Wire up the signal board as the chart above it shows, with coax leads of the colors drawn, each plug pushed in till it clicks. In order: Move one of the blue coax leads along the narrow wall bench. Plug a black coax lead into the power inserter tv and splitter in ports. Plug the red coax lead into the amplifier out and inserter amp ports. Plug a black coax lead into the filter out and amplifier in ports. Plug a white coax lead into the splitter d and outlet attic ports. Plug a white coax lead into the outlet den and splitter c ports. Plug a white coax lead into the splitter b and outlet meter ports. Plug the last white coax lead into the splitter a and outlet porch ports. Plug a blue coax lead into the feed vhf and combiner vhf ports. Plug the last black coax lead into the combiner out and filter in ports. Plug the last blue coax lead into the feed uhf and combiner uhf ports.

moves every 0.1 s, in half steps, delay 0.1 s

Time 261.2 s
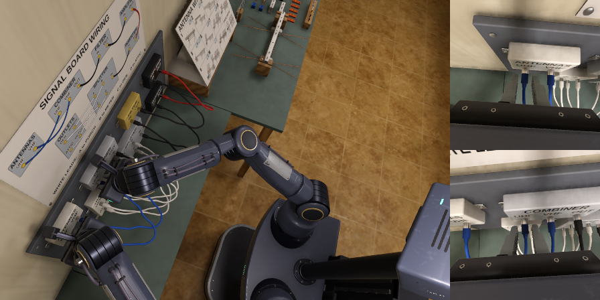C565 R445715315445581518532500595023e542690343 L432715276450585518533500594024e507685204

R570466487e529476527 L565466471e531472450
R587464484e537472533 L580464463501500503500
R595462482499500497500e543468532 L589462458501500503500
R603460481e547464527 L593462454501500503500
R601462480e547466523 L592464456501500503500
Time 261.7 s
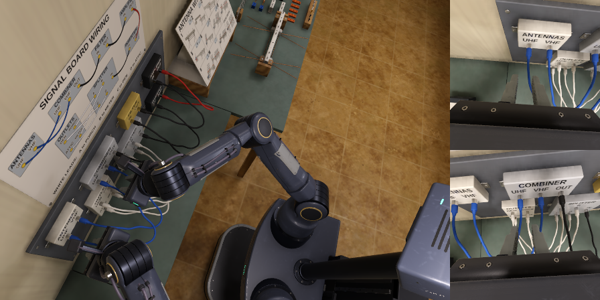C565 R463706311445581518532500595023e550684350 L448706268447583518533500595024e517677191

R587468482e541472515 L578470462
R571474486e532476511 L566474470
R552484489e523484507 L546482478
R532488493e514490502 L530486488500500500500
R517494497e506496501 L516492494
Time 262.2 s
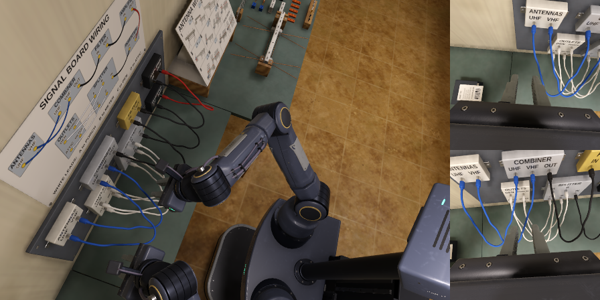C565 R483699307445582518532500595023e561676355 L467699259446582519533500595024e533668180

L508496497
hold
hold
hold
hold
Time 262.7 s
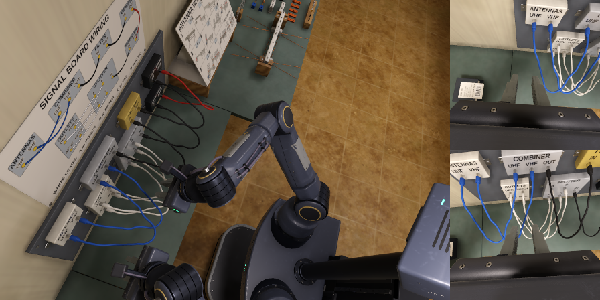C565 R485698307446582518532500595023e562676355 L468698258446582519533500595024e535668179

hold
hold
hold
hold
hold
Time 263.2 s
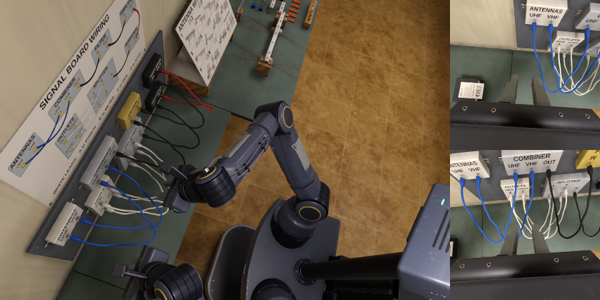C565 R485698307446582518532500595023e562676355 L468698258446582519533500595024e535668179

done
